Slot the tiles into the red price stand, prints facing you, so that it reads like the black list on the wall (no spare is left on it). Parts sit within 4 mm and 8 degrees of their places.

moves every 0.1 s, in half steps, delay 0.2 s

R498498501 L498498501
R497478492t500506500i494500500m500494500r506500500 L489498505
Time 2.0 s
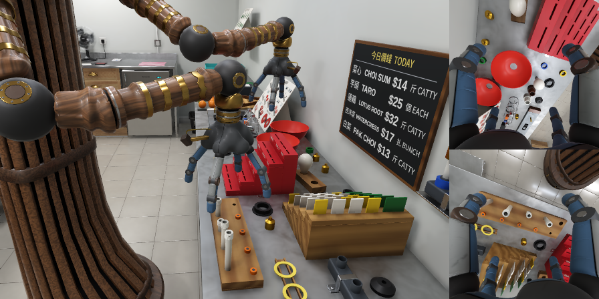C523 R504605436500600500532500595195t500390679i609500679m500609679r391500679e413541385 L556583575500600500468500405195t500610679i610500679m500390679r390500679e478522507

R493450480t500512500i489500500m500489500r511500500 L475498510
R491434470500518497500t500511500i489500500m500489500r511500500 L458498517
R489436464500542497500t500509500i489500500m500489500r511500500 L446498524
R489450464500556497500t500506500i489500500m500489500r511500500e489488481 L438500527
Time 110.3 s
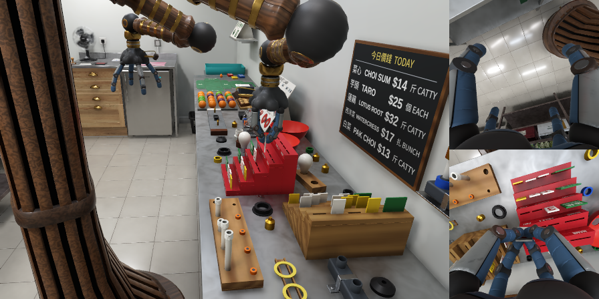C523 R537598508500600499577501564005t500487678i512499678m499512678r487501678e542507407 L397583628500600500550500413195t500610679i610500679m500390679r390500679e478521566

R490524514501490502500
R497514502
R499504498502500499500
hold
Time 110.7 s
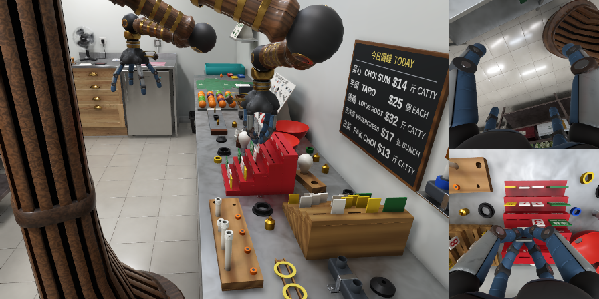C523 R533605518499600499563501578005t500487678i512499678m499512678r487500678e544510417 L397583628500600500550500413195t500610679i610500679m500390679r390500679e478521566

hold
R497516500501500502500i485506491m503482489r514495491
R499534498504500502500
R500540497e493516500
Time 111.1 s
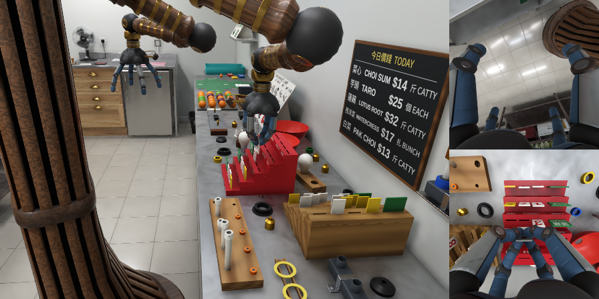C523 R533605517500600500563500578005t500487678i512499678m499512678r487500678e544510417 L397583628500600500550500413195t500610679i610500679m500390679r390500679e478521566

R499536498
R497530500
R497524500
R497516500
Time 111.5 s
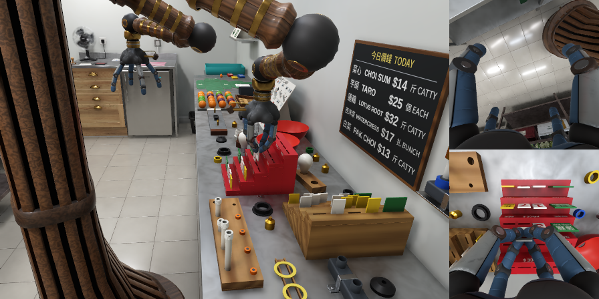C523 R533614517499600501563500578005t500487678i512499678m499512678r487500678e542515417 L397583628500600500550500413195t500610679i610500679m500390679r390500679e478521566

R497516500
R497518500
R497516500t500511493i485507491r514494492
R497510500
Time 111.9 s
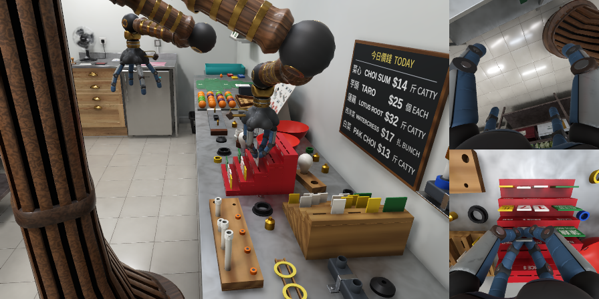C523 R533618517499600501563500578005t500487678i512499678m499512678r487500678e541516417 L397583628500600500550500413195t500610679i610500679m500390679r390500679e478521566

hold
hold
hold
Rt500506497i492504496m502491495r507497496
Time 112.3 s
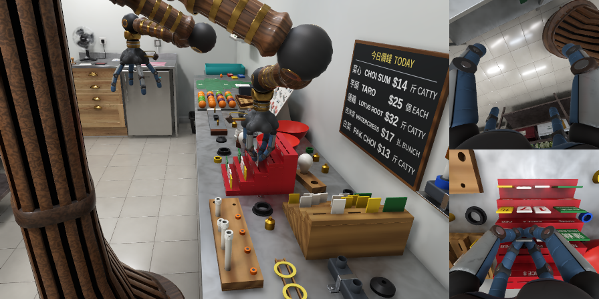C523 R533621517499600501563500578005t500487678i512499678m499512678r487500678e540518417 L397583628500600500550500413195t500610679i610500679m500390679r390500679e478521566

R500500500t500500501i499500500m500499500r501500500
Rt500499500i501500500m500501500r499500500
R497498500t500499500i502500500m500501500r499500500
Rt500498499i502501499m501502499r498499499
R497494500t500497499i503501499m501503499r497499499
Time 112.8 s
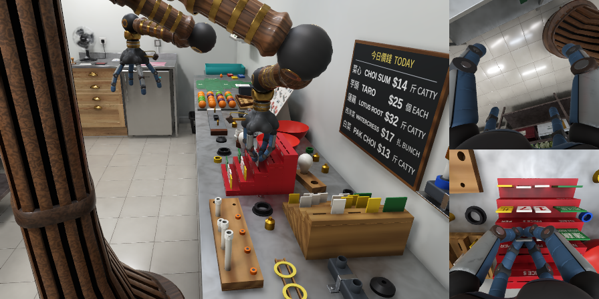C523 R533621517499600501563500578009t500485679i514498678m498514679r485501679e540518417 L397583628500600500550500413195t500610679i610500679m500390679r390500679e478521566

R497482500t500490500i510501500m501511500r490499500
R499466498500502500500t500487500i515501500m501515500r487499500
R503446493500508500500t500491501i511501501m501511501r490500501e510474490
R507434483500518500500e509470479
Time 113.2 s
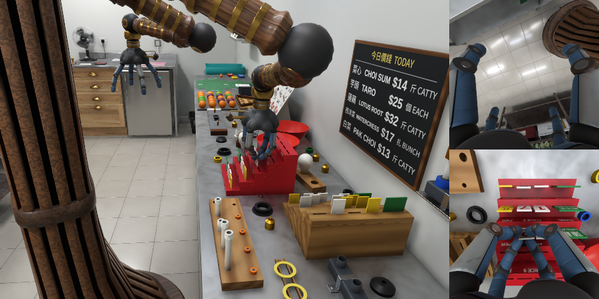C523 R533618517499600502563499577021t500479678i519499677m499519678r480500678e540517417 L397583628500600500550500413195t500610679i610500679m500390679r390500679e478521566

R523440459500544500500e495484455
R538458436498568501500e477504433
R547478425498580501500e466516428
R549494424500582500500e460524433
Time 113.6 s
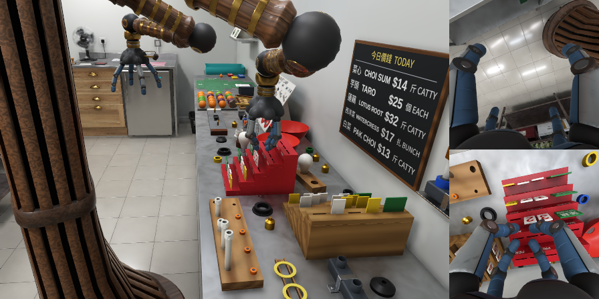C523 R538606511500600502580499560036t500472679i528500678m500528679r473500678e541512410 L397583628500600500550500413195t500610679i610500679m500390679r390500679e478522566

R549508424499582498500e456530438
R547518425497582500500e453536447
R547528428498582501500e451540454
R547540428499580498500e449542463
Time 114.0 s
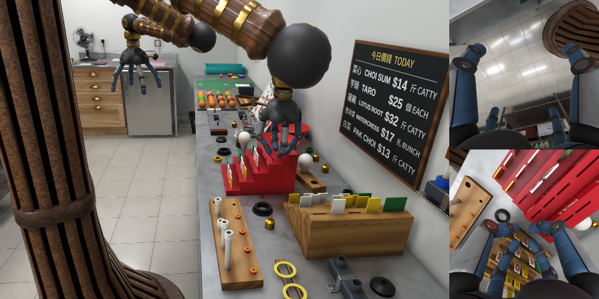C523 R550606492500600501600500493036t500472679i528500678m500528679r473500678e529519391 L397583628500600500550500413195t500610679i610500679m500390679r390500679e478521566

R542556434499572498500e453546475
R532564445497560500500
R519558467497536500500
R506544488499516498500
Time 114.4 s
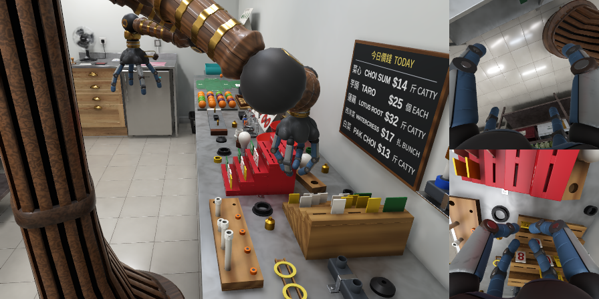C523 R560618478499600500581501442036t500472679i528500678m500528679r473500678e518529384 L397583628500600500550500413195t500610679i610500679m500390679r390500679e478522566

R499524498
hold
hold
hold
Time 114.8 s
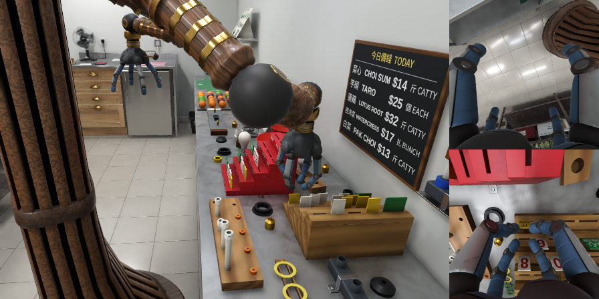C523 R561624476500600500577500436036t500472679i528500678m500528679r473500678e516533384 L397583628500600500550500413195t500610679i610500679m500390679r390500679e478522566

R498514501t500503500i499500501m500497500r502500501
R498532501502498499500t500505500i496500501m500495500r504500501
R497542502t500505500m500495500r505500500e498512514
R497544502t500505500i494500500m500495500r506500500e499512516
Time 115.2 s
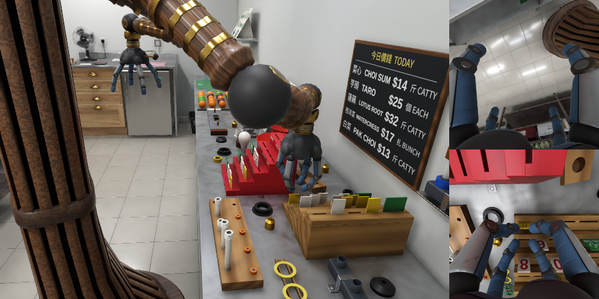C523 R561627476500600500577500436033t500474679i527500679m500527679r473500679e515533385 L397583628500600500550500413195t500610679i610500679m500390679r390500679e478522566

R497536502t500505500i494500500m500495500r506500500e499512516
R496524501t500505500i494500500m500495500r506500500
R496512501t500505500i494500500m500494500r506500500
R496506501t500505500i494500499m500494500r506500499
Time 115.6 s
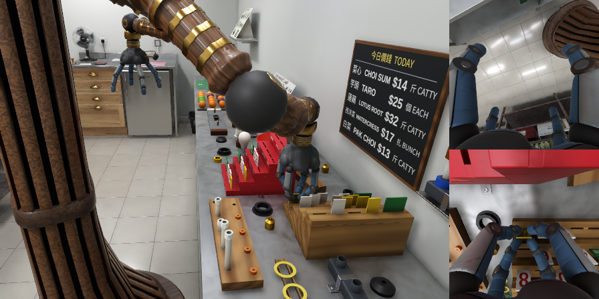C523 R561636476500600500577500437021t500480679i521500680m500521679r480500680e514536387 L397583628500600500550500413195t500610679i610500679m500390679r390500679e478521566

Rt500505500i493500499m500494499r506500499
Rt500505500i494500500m500494500r506500500
Rt500501499i498500499m500497499r502500499
R498498501t500505497i492500495m500491495r509499495
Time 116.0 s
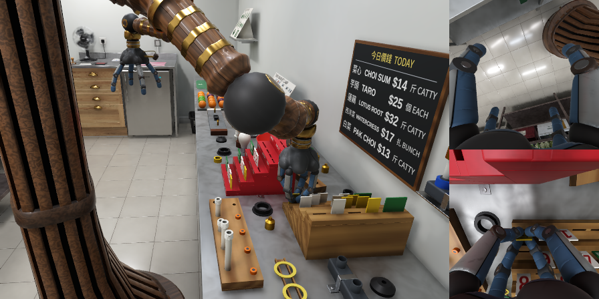C523 R561637476500600501577500437010t500486680i515500680m500515680r485501680e514537387 L397583628500600500550500413195t500610679i610500679m500390679r390500679e478521566

R498494501t500510493i486500490m501485490r515499490
R498488501t500512492i483501489m501482488r518499488
R497478500i485502491m501484490r516498490
R496468501t500511494
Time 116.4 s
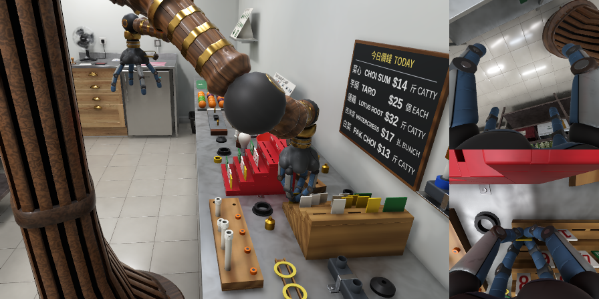C523 R561637476500600500577500437006t500487678i512499678m499513678r487501678e514537387 L397583628500600500550500413195t500610679i610500679m500390679r390500679e478521566

R497444502500498500500
R495422503500496500500m502485491e521468488
R488400511500484500500e532452487
R476388522498466501500e541444493
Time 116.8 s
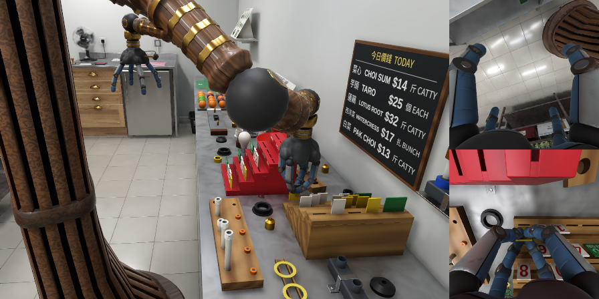C523 R561625477501600501578500438005t500487678i512499678m499512678r488501678e516532384 L397583628500600500550500413195t500610679i610500679m500390679r390500679e478521566

R467394536498446501500e549440507
R457412547498432501500i486503491r516496490e554438518
R452434553500424500500e554442528
R450454555500422500500e551452537
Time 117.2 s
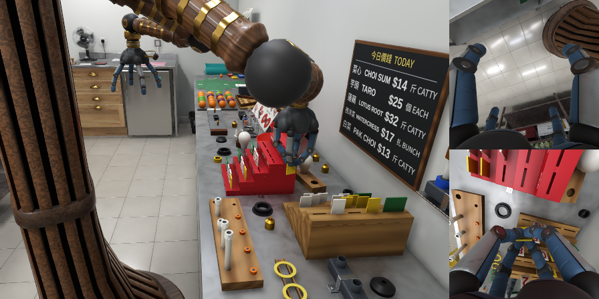C523 R556605482501600501593499464005t500488678i512499678m499512678r488501678e522523383 L397582628500600500550500413195t500610679i610500679m500390679r390500679e478521566

R452472553498422501500e546462544
R451484552498422501500e543468550
R451496552500422500500e540472553
R453508551500424500500e535480556
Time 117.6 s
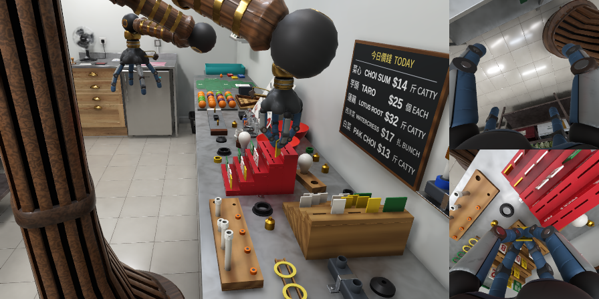C523 R546596494501600500597499523005t500487678i512499677m499512678r488501678e533512390 L397583628500600500550500413195t500610679i610500679m500390679r390500679e478521566

R457522547501432502500t500511493i486504492r516495490e528490556
R463532538501444502500
R477534523500466500500
R490530510500486500500
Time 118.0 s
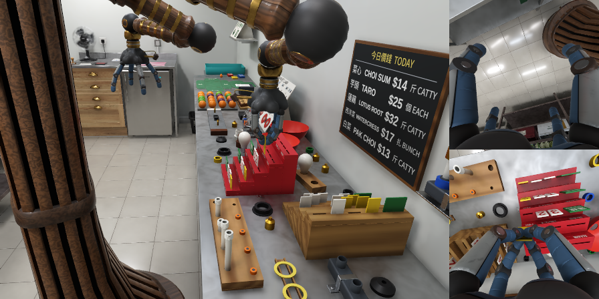C523 R536600504501600500571499570005t500488678i512499677m499512678r488501678e540507401 L397583628500600500550500413195t500610679i610500679m500390679r390500679e478521566

R496516501
hold
R497498500
hold
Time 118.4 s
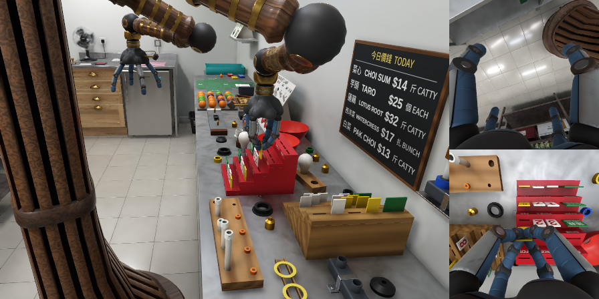C523 R534605506500600500563500578005t500487678i512499678m499512678r488501678e541509405 L397583628500600500550500413195t500610679i610500679m500390679r390500679e478522566

Ri486505492m503485491r516494490
hold
R497508500
R497524500500502503500
R498536501
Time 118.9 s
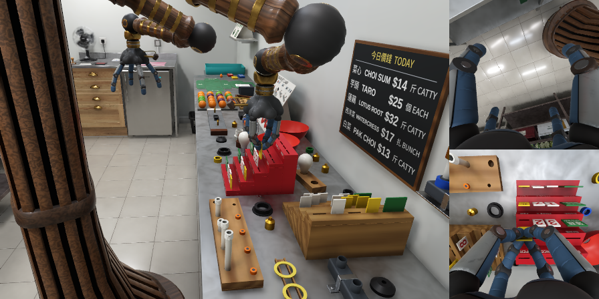C523 R534605507500600500563500578005t500487678i512499678m499512678r488501678e541509405 L397583628500600500550500413195t500610679i610500679m500390679r390500679e478522566

R498540501
R498534501e496514512
R497526500500500500500r516493490e500508510
R497520500
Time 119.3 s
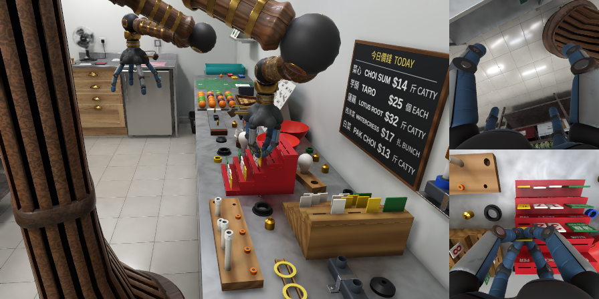C523 R534613507499600500564501577005t500487678i512499678m499512678r488501678e539513406 L397583628500600500550500413195t500610679i610500679m500390679r390500679e478522566

R497516500
R497516500
R497518500
R497514500t499511493i486506492m504486491r516492490
